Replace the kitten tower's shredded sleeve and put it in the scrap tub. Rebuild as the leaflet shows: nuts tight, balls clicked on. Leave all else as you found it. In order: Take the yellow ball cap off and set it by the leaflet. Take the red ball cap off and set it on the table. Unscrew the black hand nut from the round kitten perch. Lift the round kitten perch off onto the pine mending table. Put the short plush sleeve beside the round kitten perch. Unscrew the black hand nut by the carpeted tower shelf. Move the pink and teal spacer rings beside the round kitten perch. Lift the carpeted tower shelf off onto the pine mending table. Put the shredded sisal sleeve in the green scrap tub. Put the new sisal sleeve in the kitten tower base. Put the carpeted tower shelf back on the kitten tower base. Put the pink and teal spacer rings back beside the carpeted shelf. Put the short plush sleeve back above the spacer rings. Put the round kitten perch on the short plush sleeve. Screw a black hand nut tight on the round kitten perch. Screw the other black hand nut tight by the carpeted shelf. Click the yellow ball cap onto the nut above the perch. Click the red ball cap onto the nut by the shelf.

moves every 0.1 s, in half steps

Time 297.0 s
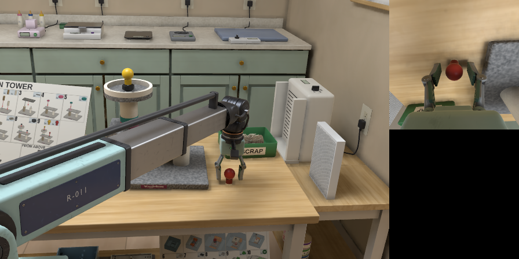C523 R534665541500600500400500497058e521606521

hold
R500500500500500500460
R500502500500500500490
R500500500500500500490
R500500500500500500490
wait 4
R500476500
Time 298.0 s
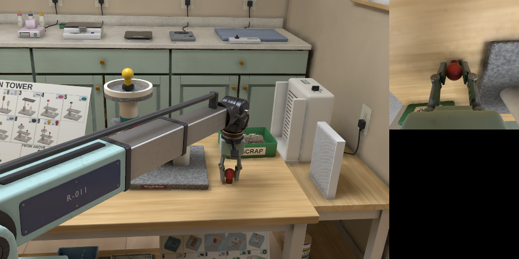C523 R534665541500600500400500497033e521606521

R498448501
R491414505
R484392509
R473380514
R466374518
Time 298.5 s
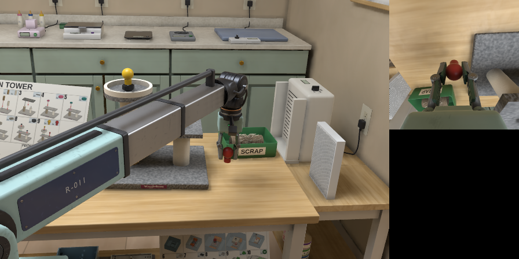C523 R531644543500600500400500496033e518590522

R455378523
R447382527
R437388534
R430394538
R419404544
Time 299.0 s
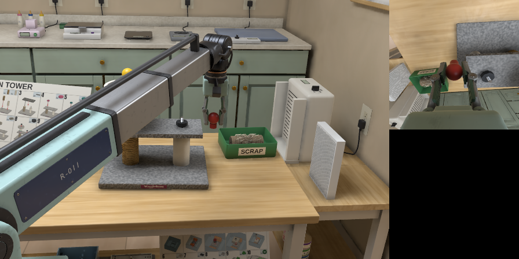C523 R518618550500600500400500497033e507567528

R412414548
R404428552
R402444552
R419482544
R438520532
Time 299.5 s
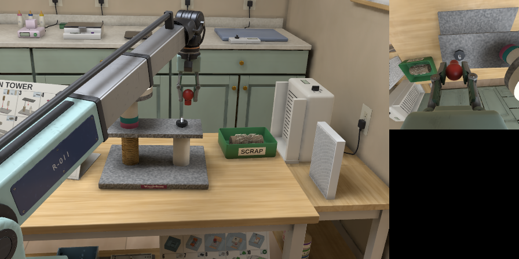C523 R498606561501600500400501497033e490554537

R466554518
R484566509
R496558501
R500542500
R500522500
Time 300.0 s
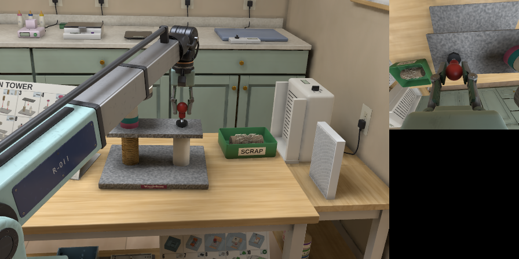C523 R495618562500600500400500497033e486564539

hold
hold
hold
R500508500
R500516500
R500522500
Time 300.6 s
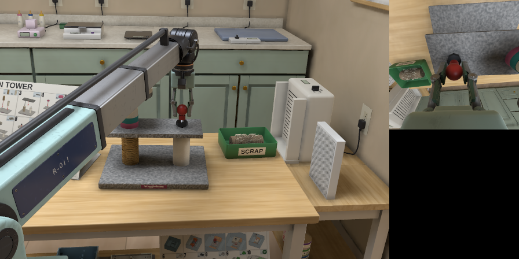C523 R495620562500600500400500497033e486567539

R500520500
R501516502
hold
R501510502
R501506502
R501500502
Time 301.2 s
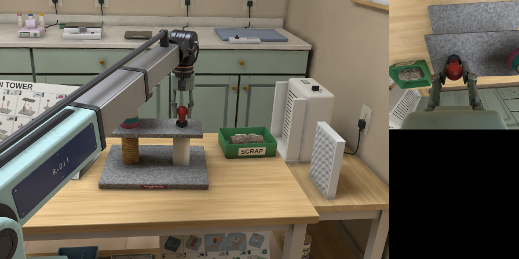C523 R495621562500600500400500497033e486567539

R501496502
hold
hold
R501496502500500500525
hold
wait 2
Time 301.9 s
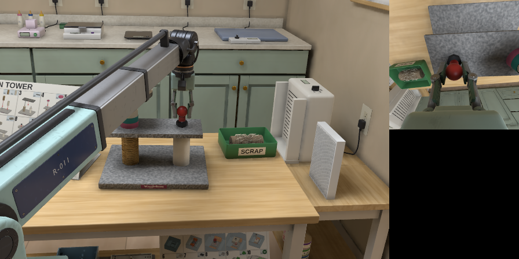C523 R495620562500600500400500497036e486567539

hold
R500498500
R500496500
R499478498
R500458492500500500528
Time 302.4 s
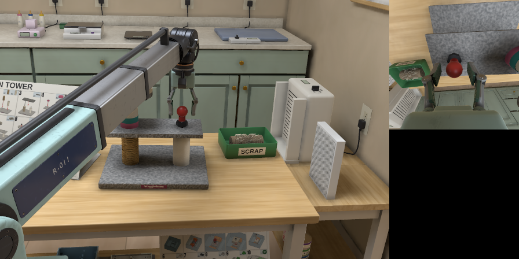C523 R495618562500600500400500497061e486566539

R500436471
R502428448
R503430420
R504440401
R505448391
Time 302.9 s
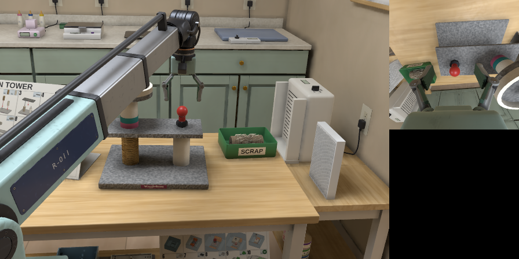C523 R495603547500600500400500497086e486553527

R504452389
R503454391
R502456398
R503464416
R502474441
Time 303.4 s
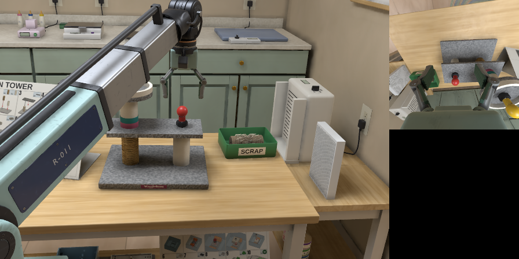C523 R496594525500600501400500497086e486545505

R502486468
hold
hold
R500500500
hold
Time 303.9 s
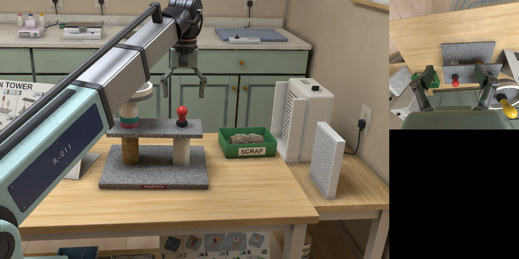C523 R496592522500600500400500497086e486544501

hold
hold
hold
hold
hold
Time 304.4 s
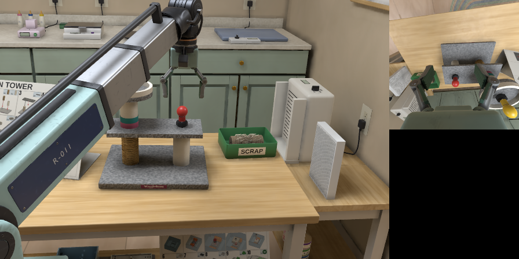C523 R496592522500600500400500497086e486544501

done
